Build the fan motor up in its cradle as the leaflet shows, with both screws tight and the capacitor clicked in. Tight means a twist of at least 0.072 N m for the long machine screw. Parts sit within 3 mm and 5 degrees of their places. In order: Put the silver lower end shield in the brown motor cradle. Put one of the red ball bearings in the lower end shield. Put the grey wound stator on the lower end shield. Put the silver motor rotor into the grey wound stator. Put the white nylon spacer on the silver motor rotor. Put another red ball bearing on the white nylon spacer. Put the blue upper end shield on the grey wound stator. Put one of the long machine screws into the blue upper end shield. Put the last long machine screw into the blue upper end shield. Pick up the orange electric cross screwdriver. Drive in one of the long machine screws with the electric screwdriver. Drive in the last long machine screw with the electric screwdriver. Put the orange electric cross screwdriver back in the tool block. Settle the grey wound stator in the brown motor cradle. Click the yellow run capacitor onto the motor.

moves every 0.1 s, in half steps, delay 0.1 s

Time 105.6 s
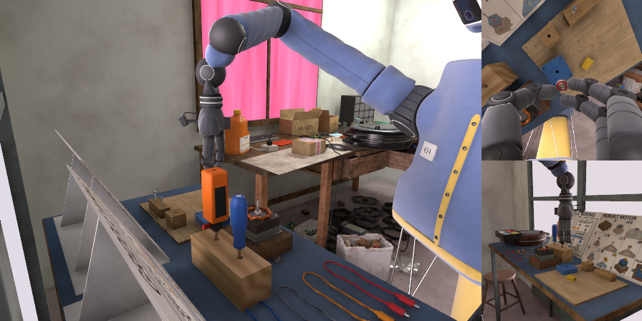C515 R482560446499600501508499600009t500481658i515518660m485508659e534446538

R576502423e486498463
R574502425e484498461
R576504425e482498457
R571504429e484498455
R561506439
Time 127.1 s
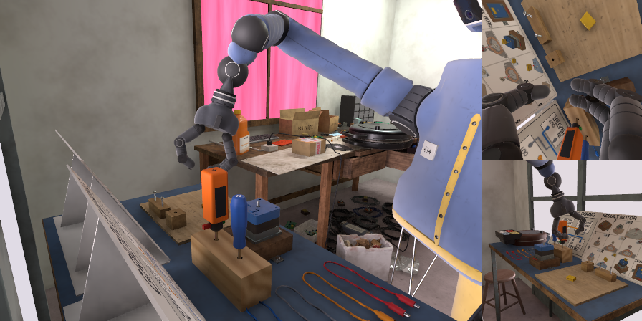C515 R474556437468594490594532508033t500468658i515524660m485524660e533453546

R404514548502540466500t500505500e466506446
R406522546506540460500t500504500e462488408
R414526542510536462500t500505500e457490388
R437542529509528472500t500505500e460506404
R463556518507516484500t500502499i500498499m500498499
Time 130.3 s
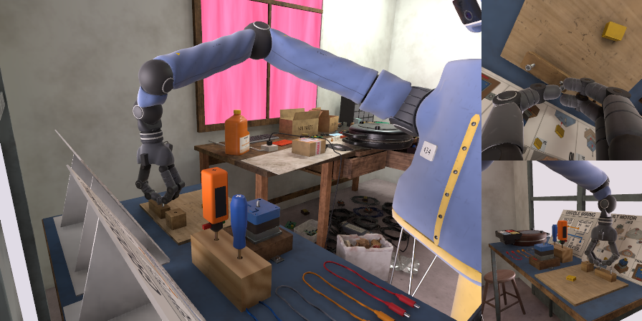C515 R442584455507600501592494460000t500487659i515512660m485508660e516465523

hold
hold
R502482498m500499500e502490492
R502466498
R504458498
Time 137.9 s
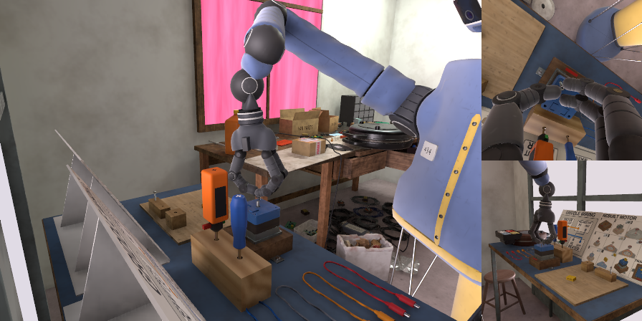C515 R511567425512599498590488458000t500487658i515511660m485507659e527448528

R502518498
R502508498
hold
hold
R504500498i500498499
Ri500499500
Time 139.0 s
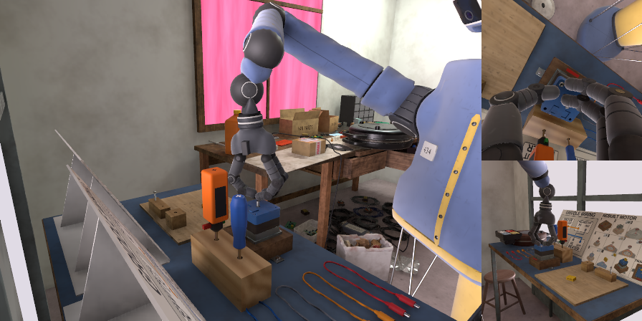C515 R511568426512599498590489458006t500484657i515514660m485511659e526450528

R504466498
R502482498m500503500
hold
hold
hold
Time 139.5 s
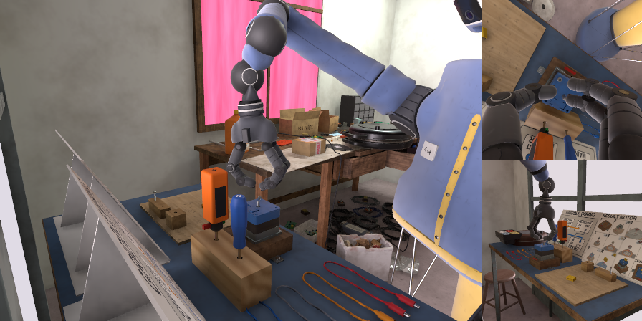C515 R511562425512599498590488458016t500480658i515519660m485518660e529446529

hold
R484490509500500510500
R459484522497500520500
R436482537495500532500
R420482546494500540500e531494556
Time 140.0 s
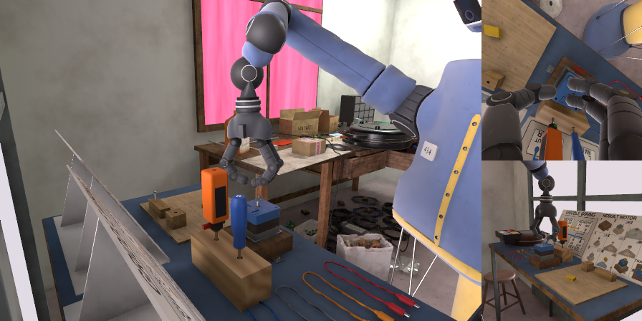C515 R505561429502600496591497458016t500480658i515519660m485518660e531445532

R408482550494502542500e531498560
R403484552494500538500e525510557
R399488551497500530500e516520553
R397490553499502522500e508524544
R398494551e499526530
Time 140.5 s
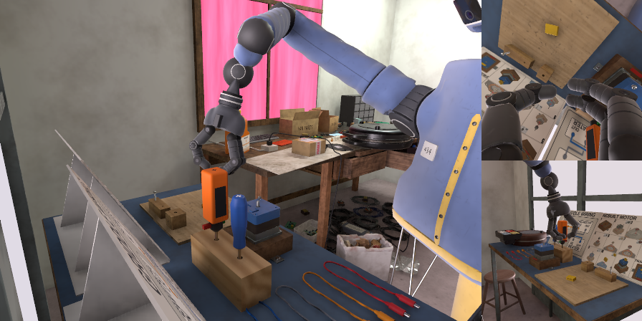C515 R480558442473596492588521458016t500480658i515519660m485518660e538446546

R398498551502500500500e491524514
R394504551507500486500e477520485
R394508551509500472500e460518452
R400510545510500466500e447516425
R406514544510500464500e440518403
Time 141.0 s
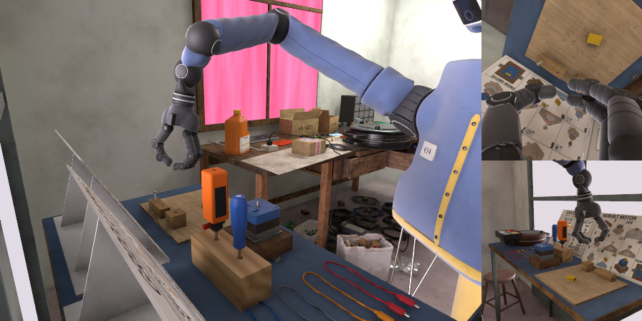C515 R452559457481598495590515458016t500480658i515519660m485518660e534451545

R422528536509500470500e439526399
R443548525507502478500e444538413
R465558516507502488500e455544444
R486562507504500496500e469542477
R500550498
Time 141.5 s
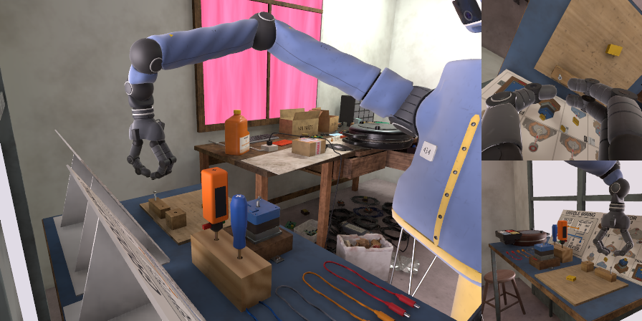C515 R433571467507600501591494458016t500480658i515519660m485518660e520458524

R504534498
R504518498
R502506496500500500500
hold
R502496498
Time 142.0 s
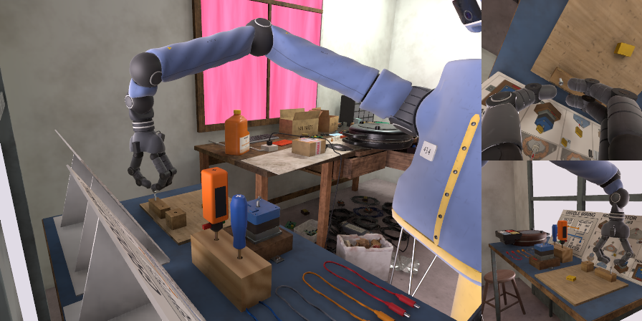C515 R433578467507600501591494458016t500480658i515519660m485518660e517463524

hold
hold
hold
R502512496
R502524496
R502526498
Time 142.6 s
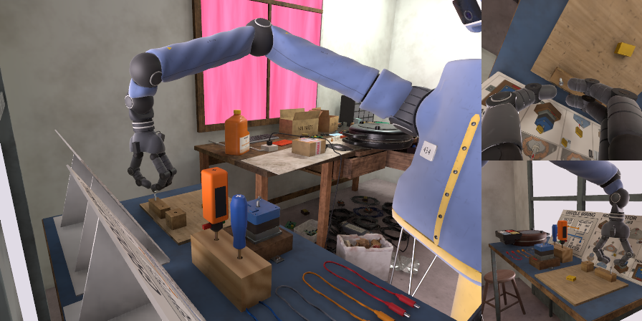C515 R433579467507600501591494458016t500480658i515519660m485518660e517463524

R502518500
R502508498
hold
hold
hold
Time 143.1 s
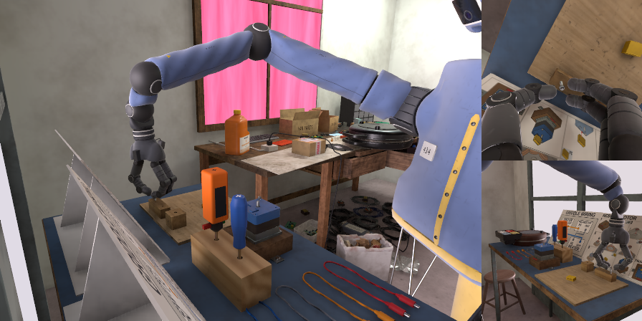C515 R433584467507600501591494458016t500480658i515519660m485518660e516466524

Rt500506500i500495500m500495500
hold
Ri500495500m500495500
Rt500503500i500495500m500495500
Rt500503500i500495500m500495500
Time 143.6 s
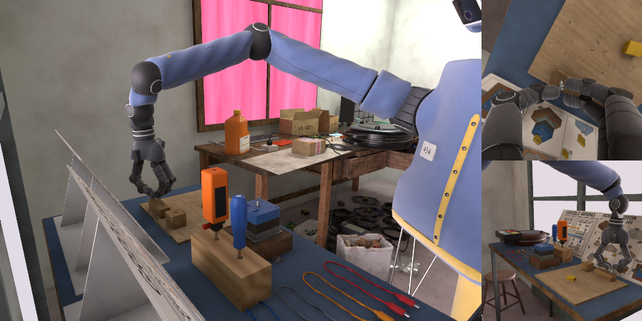C515 R433584467507600501591494458005t500486658i515514660m485513660e516466524

Rt500503500i500495500m500495500
Rt500499500i500499499m500500499
Rt500500499i500499498m500500499
hold
Rt500502499i500498499m500499500
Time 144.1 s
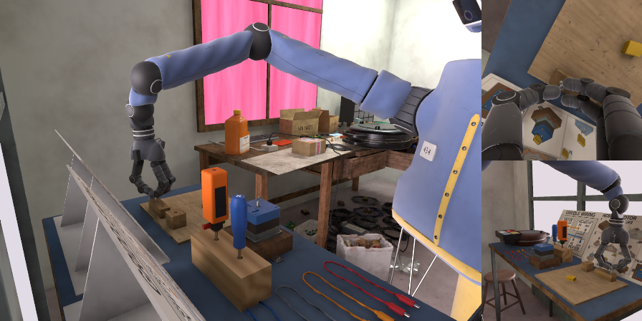C515 R433584467507600501591494458001t500486658i515511660m485510659e516466524

hold
hold
R504482498
R504466500
R502458500
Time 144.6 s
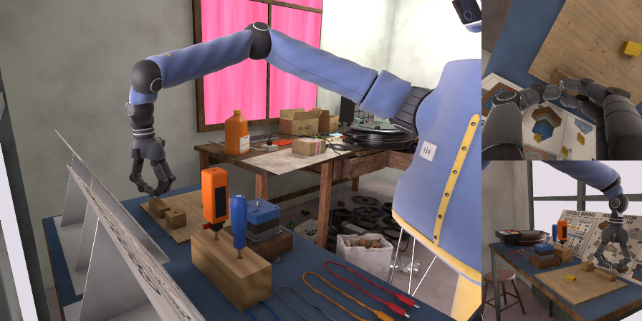C515 R433582467507600501591494458000t500487658i515511660m485509659e516465524

R502458498
R502450498500500500500
R502434498e511470486
R502412498e517458481
R502396498e519454475
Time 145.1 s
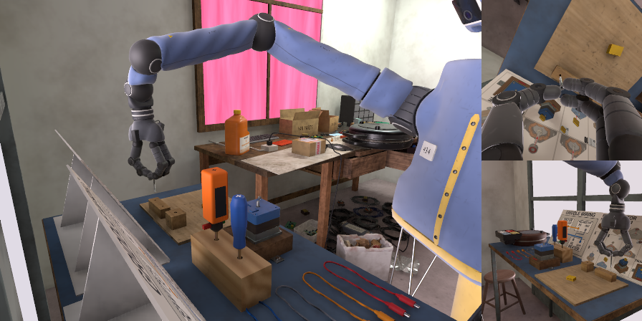C515 R433568467507600501591494458000t500487658i515511660m485509659e519458524

R504390498e526440463
R504390498e530430451
R504386498e530436447
R508390494e535436442
R527406479e536440454
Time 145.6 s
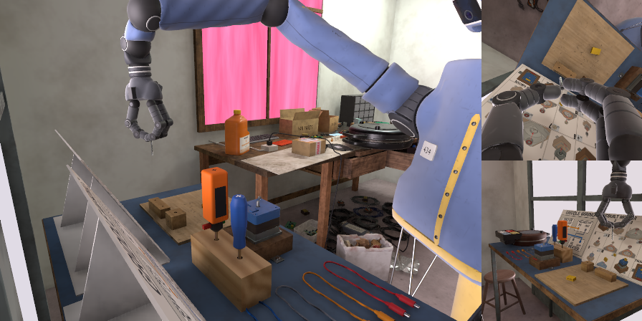C515 R433538467506600500591494458000t500487658i515511660m485509659e528441515

R552426458e533454478
R571458443e526472501
R581482436e522480509
R585494430e528470501
R587496428e526472499
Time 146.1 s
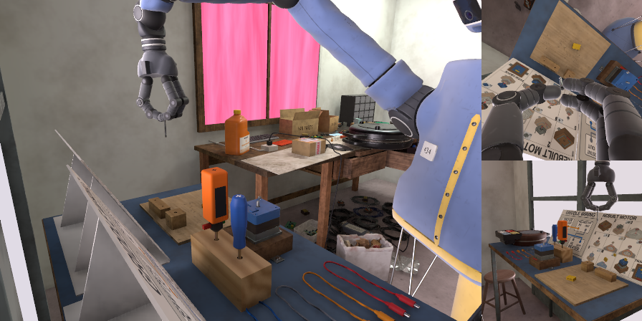C515 R449525454506600501591495458000t500487658i515511660m485509659e538427512

R588494426e518484505
R587496428e510494508
R585498430e506498506
R585498430e502500504
R588500426e500500498
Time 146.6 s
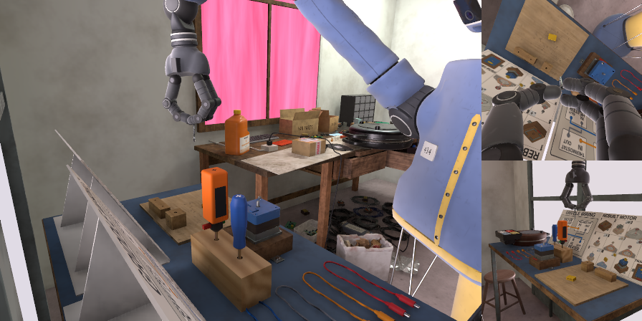C515 R472524435506600502591495458000t500487658i515511660m485509659e545421513

R588500426e498500494
R588504426e494502492
R585504428e493504488
R585508430e491506486
R581512432e487508483
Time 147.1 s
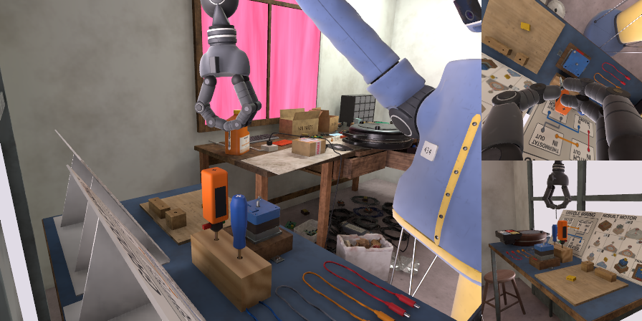C515 R495525415506600502591496458000t500487658i515511660m485509659e545420510

R567530443e477518485
R548550458498500498500e466528490
R525562477e464534498
R508564490
R502564498
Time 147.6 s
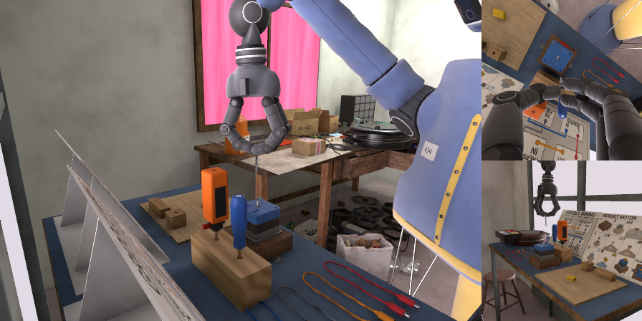C515 R508537404506600502591495458000t500487658i515511660m485509659e540424505

R502562498
R502560498
R504556498
R502544498e468540505
R502530498e476532505
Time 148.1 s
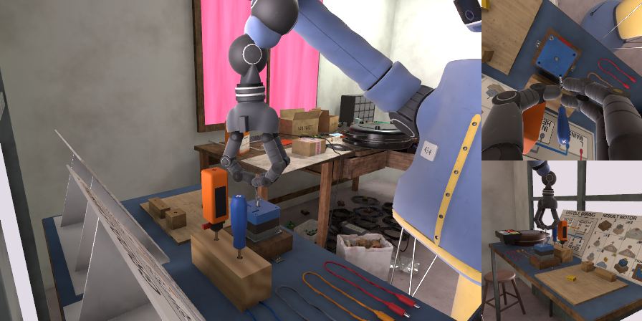C515 R508553404507600501591494458000t500487658i515511660m485509659e531433505

R502514498
hold
R504498498
hold
hold
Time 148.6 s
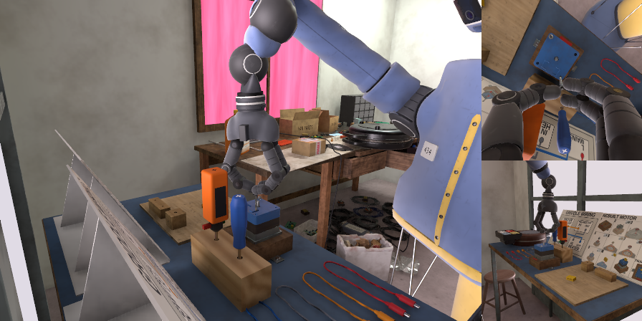C515 R508557404507600501591494458000t500487658i515511660m485509659e528437505

hold
R502502496
R502506496498500498500
hold
R502500498
R504498498
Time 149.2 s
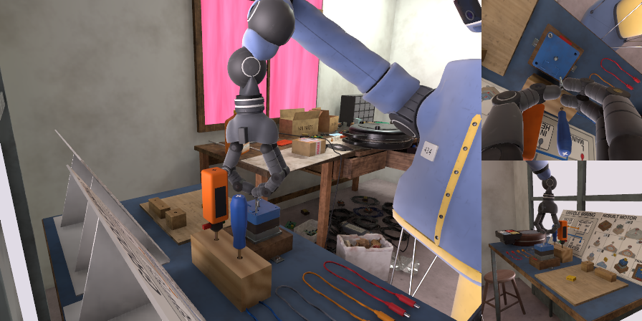C515 R508558404508600500591493458000t500487658i515511660m485509659e527439506

hold
hold
hold
R502500498498500500500
R502502496496500502500
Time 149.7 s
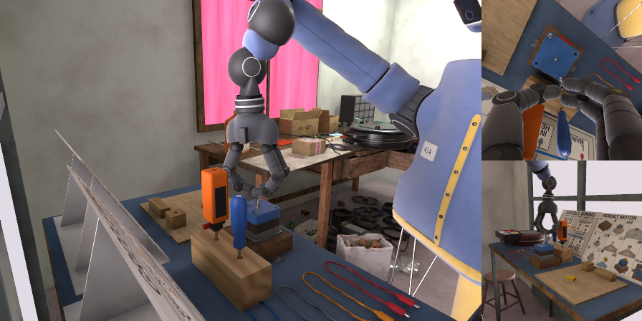C515 R508558404508600500591493458000t500487658i515511660m485509659e527439506

R502502498
R502502498498500500500
R502504498
R502506498
hold
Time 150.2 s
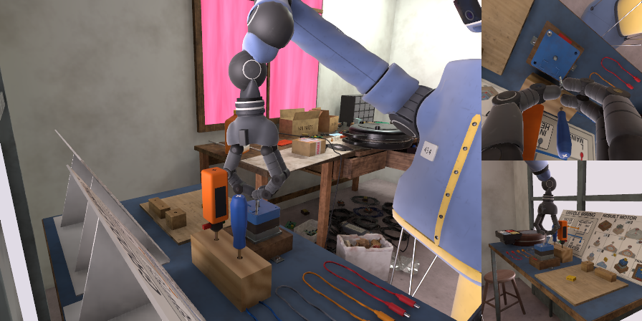C515 R508560404507600498591492459000t500487658i515511660m485509659e527440508

hold
hold
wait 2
R502506498
R502514498
R502522498
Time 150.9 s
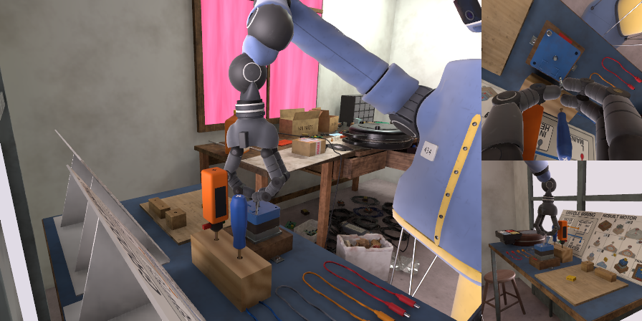C515 R508561404507600498591492459000t500487658i515511660m485509659e526441508

R502524498
R502526498
R502526498e490514496
R502524498
R502518498
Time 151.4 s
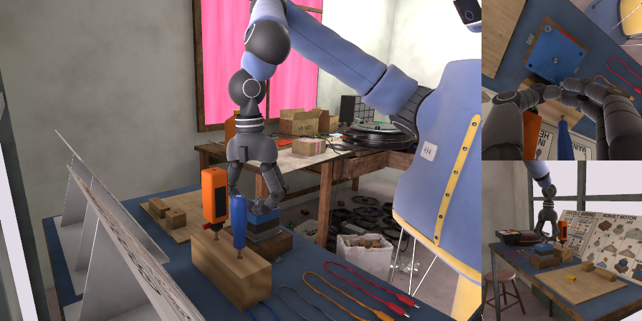C515 R508569404508600498591492458000t500487658i515511660m485509659e523445507

R502510498
hold
hold
hold
Ri500499500
Rt500499500i500501500m500501500
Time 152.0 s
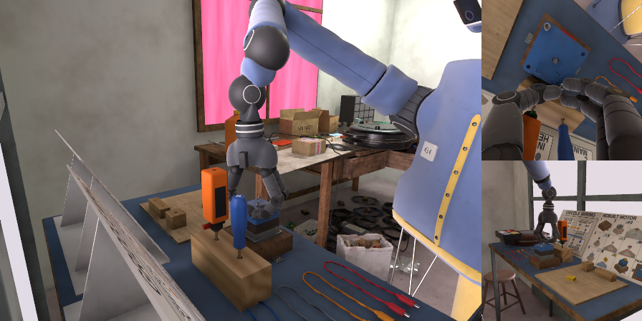C515 R508571404507600498591492459000t500487658i515511660m485509659e522446507

Rt500498500i500502500m500503500
Rt500496500i500504500m500504500
Rt500495500i500505500m500505500
Rt500493501i500506500m500507501
Rt500493501i500504500
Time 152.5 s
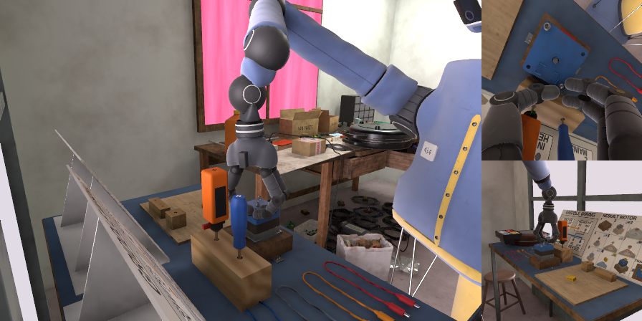C515 R508571404507600498591492459007t500484658i515515660m485512659e522446507

Rt500494501
Rm500502500
Rt500497501
hold
R502494498
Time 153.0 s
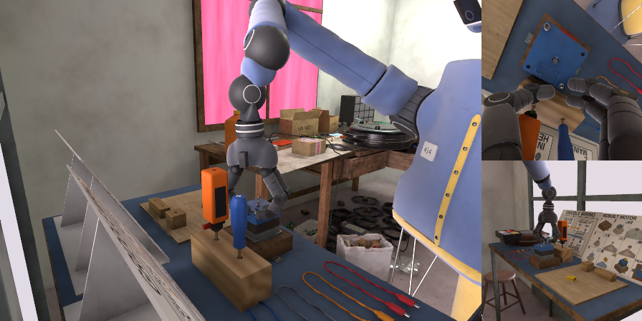C515 R508571404507600498591492458018t500478658i515519660m485518660e522446507

R502476498t500499502
R502460498t500502501
R504458498t500503500
R504466498t500503499
R500480498
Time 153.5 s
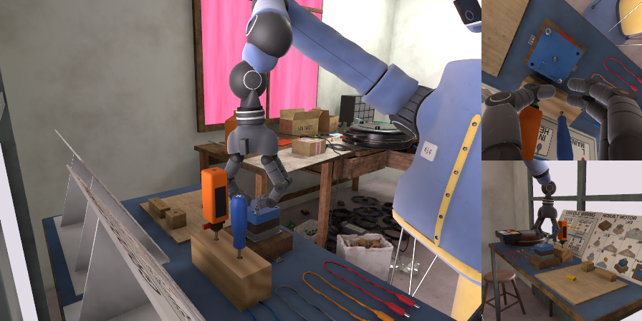C515 R508564404507600497591492459018t500478659i515519660m485518660e525443508

hold
hold
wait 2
Rt500498503i500503503m500503503
Rt500483514i500518513m500518513
Rt500458521i500544520m500544520
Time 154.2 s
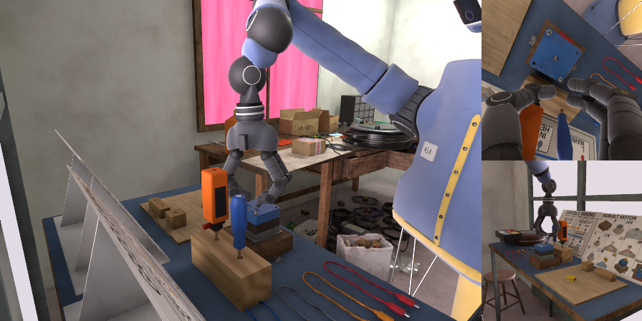C515 R508562404507600498591492459017t500479659i515519661m485519661e525442508

Rt500441515i500558515m500558515
Rt500448504i500551504m500552505
Rt500472498m500530498
Rt500486497i500514497m500514497
Rt500495498
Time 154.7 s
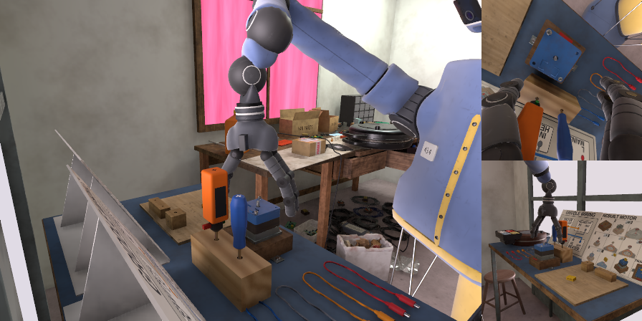C515 R508562404507600498591492459150t500413678i515585680m485586680e525442508

Rt500496498
R502492498t500508500i500491500m500492500
R502480498t500512500i500488500m500488500e508486500
R502470498t500512500i500489500m500489500
R504468498t500509499i500490499m500490499
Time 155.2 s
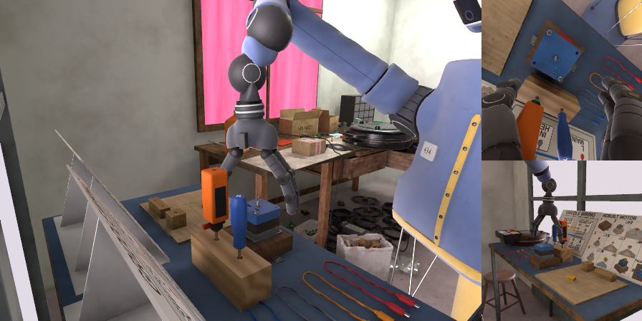C515 R508561404507600498591492459149t500413677i515585679m485585679e526440508

R502464498500502502500t500506499i500489499m500490499
R498454498498504506500t500506500i500489500m500489500
R498446496498504508500t500506500i500488500m500488500
R498444496498504508500t500507500i500488500m500488500
R496446496495508512500t500508500i500488500m500488500e525476519
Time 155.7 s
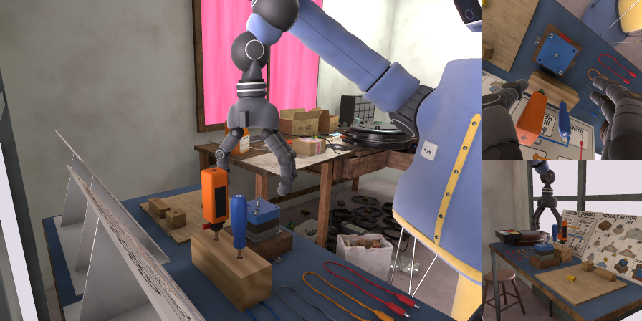C515 R507550404504600496590495457115t500428677i515565678m485566678e531435510

R490452494491516520500t500508500i500488500m500488500e527480531
R486454493487520525500t500509500i500488500m500488500e526484537
R486456493485520527500t500509500i500488500m500488500
R486456493483520525500t500509500i500495500m500495500
R488460497483522519500t500509500i500495500m500495500
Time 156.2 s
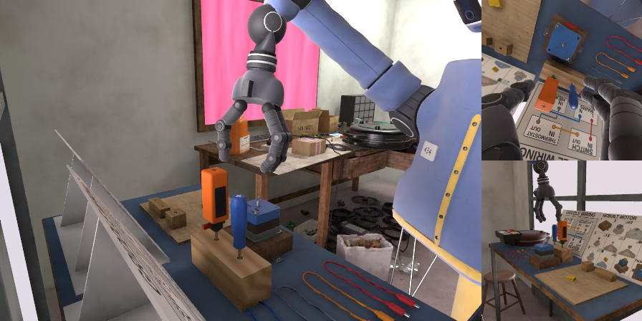C515 R503537402484598488583507444084t500440677i515547678m485547678e538429517

R488464499483524513500t500510500m500496500
R490464500481524513500t500506500i500499500m500499500
R486470497484524509500t500505499i500494499m500494499e511502529
R484484493488520503500t500503500i500499500m500499500e501504514
R480494489490514500500t500501500
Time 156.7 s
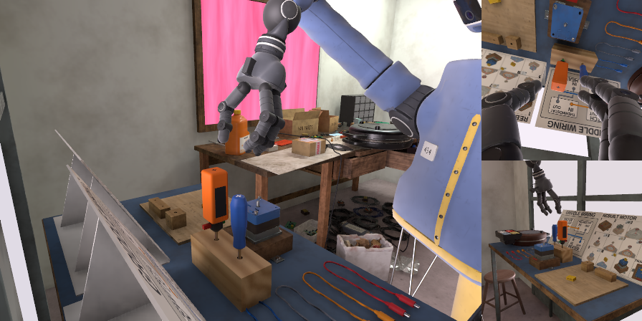C515 R499527402467592478567506426067t500452677i515542678m485542678e543428526

R479498487490514498500t500509499i500495499m500495499
R482498489492512500500t500503500i500501500m500501500
R488502491t500505500i500497500m500497500
R492504492t500499501i500503501m500503501
R494506490500500500500
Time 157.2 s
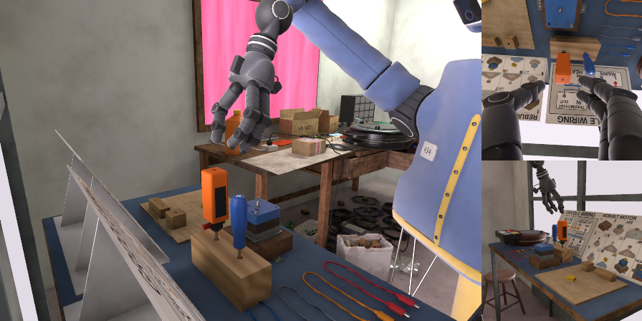C515 R493527400465590476558500419059t500458676i515539678m485540678e540431526

R496504492t500498500
R498500496
hold
hold
hold
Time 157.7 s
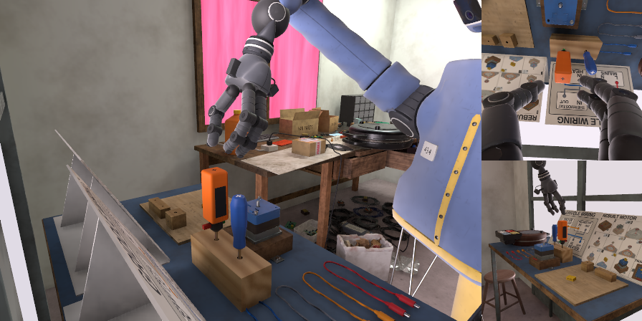C515 R492528399465591475558500419062t500457676i515541678m485541678e539431525

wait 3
R498514492
R493530488500502500500
R489538485e479518487
R491538488e480518489
R492536492500500500500e480520493
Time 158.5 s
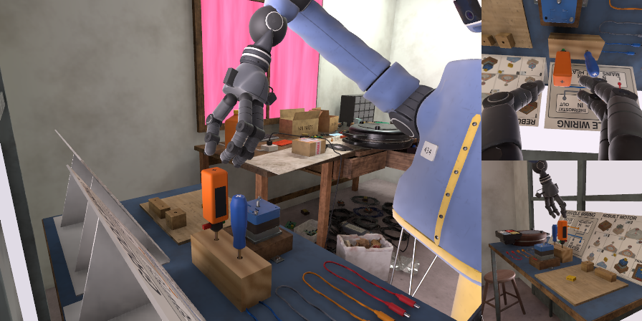C515 R490534397465591476557500418062t500457676i515541678m485541678e536434522

R494534492
R494534492
R494534492
R496528494
R498520496
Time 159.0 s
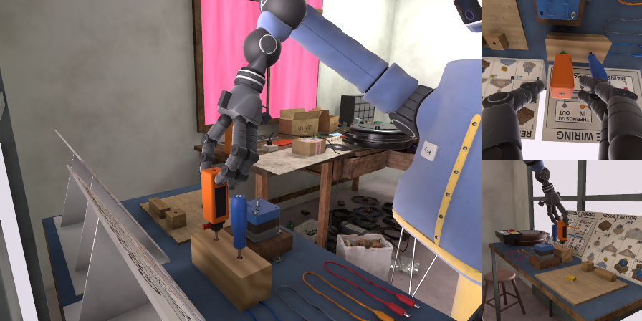C515 R488544395466591476557500418062t500457676i515541678m485541678e531439519

R500508496
hold
hold
R502498498
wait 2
Rt500504500i500496500m500495500
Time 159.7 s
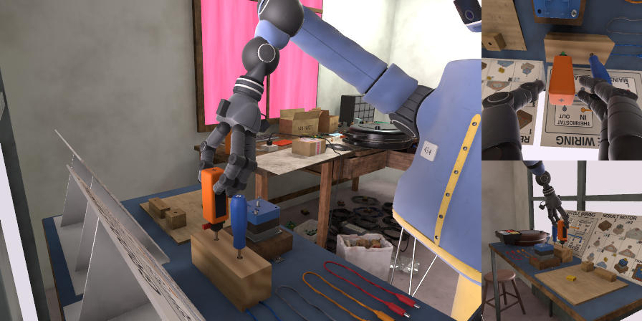C515 R487547395465591476557500418062t500457676i515541678m485541678e529440518

Rt500505500i500495500
Rt500505500i500495500m500495500
Rt500505500i500495500m500494500
Rt500505500i500494500m500494500
Rt500505500i500494500m500494500
Rt500505500i500494500m500494500
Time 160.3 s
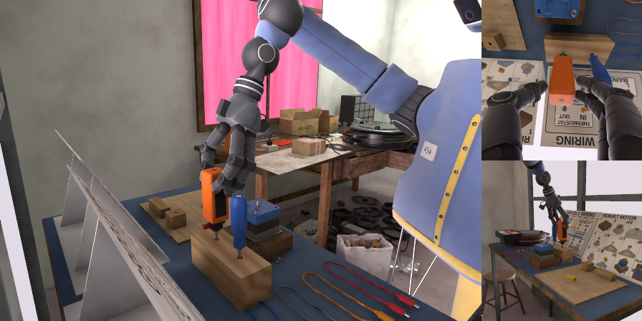C515 R487547395465591476557500418049t500463677i515535678m485534678e529440519

Rt500505500i500494500m500494500
Rt500505500i500494500m500499500
Rt500504499i500497499m500496499
Rt500512496i500491497m500490497
Rt500520493i500485495m500483495
Rt500523492i500482494m500482494
Rm500481494
hold
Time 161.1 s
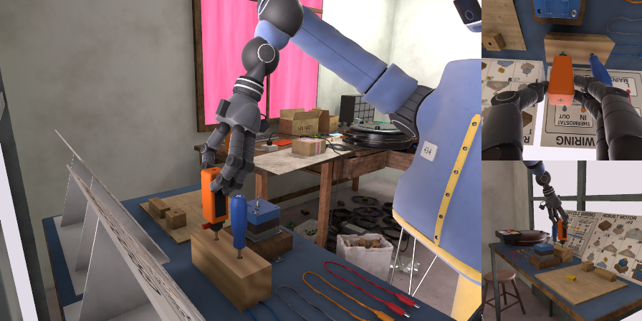C515 R487547395466591476557500418036t500469676i515528678m485528678e529440519

hold
R502476498
R502456498e518480507
R504442498
R504440498
R502440498
R502442498
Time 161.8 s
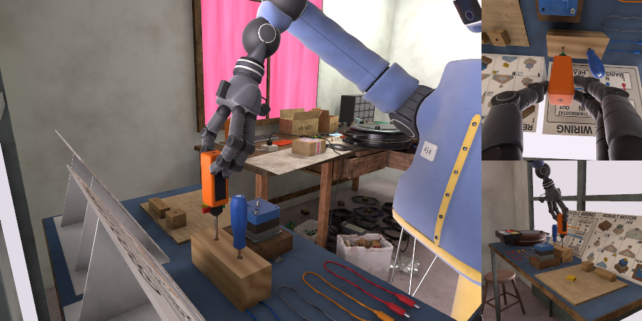C515 R487537395465591476557500418036t500469676i515528678m485528678e534435520

R502432498e524474505
R504420498e530468505
R510414504e534468510
R517414515500502500500e537470520
R538434542500506500500e542476544
